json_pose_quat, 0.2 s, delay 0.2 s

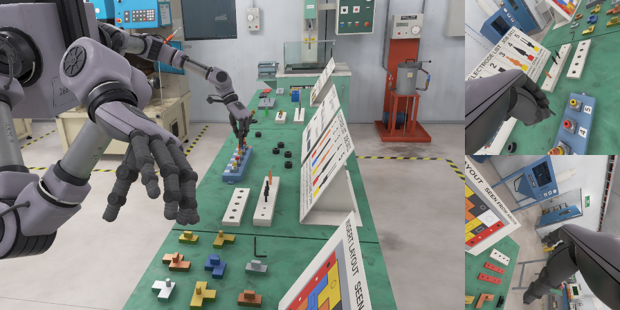R 483 -505 443, 2 -57 -82, 96 -23 19, 96, tips 15 -12 123, 26 105 124, 5 106 125, -16 106 122, -40 102 103. L 388 548 167, 0 0 -100, -77 63 0, 5, tips 14 -35 124, 21 -57 126, 5 -53 125, -12 -43 55, -28 -40 51. Base. Camera 670 -857 666, -20 90 -38, 98 20 -6
{"right": {"position": [0.483, -0.505, 0.443], "rotation": [0.249, 0.765, 0.569, -0.169], "gripper": 0.096, "thumb": [0.015, -0.012, 0.123], "index": [0.026, 0.105, 0.124], "middle": [0.005, 0.106, 0.125], "ring": [-0.016, 0.106, 0.122], "little": [-0.040, 0.102, 0.103]}, "left": {"position": [0.388, 0.548, 0.167], "rotation": [0.002, -0.427, 0.904, 0.002], "gripper": 0.005, "thumb": [0.014, -0.035, 0.124], "index": [0.021, -0.057, 0.126], "middle": [0.005, -0.053, 0.125], "ring": [-0.012, -0.043, 0.055], "little": [-0.028, -0.040, 0.051]}, "base": [0.000, 0.000, 0.000]}

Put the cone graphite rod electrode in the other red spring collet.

{"right": {"position": [0.483, -0.506, 0.443], "rotation": [0.250, 0.765, 0.569, -0.170]}, "left": {"position": [0.373, 0.558, 0.160], "rotation": [0.000, -0.384, 0.923, -0.001], "gripper": 0.000, "thumb": [0.017, -0.050, 0.120], "index": [0.020, -0.045, 0.122], "middle": [0.005, -0.049, 0.123], "ring": [-0.012, -0.043, 0.056], "little": [-0.027, -0.040, 0.051]}}
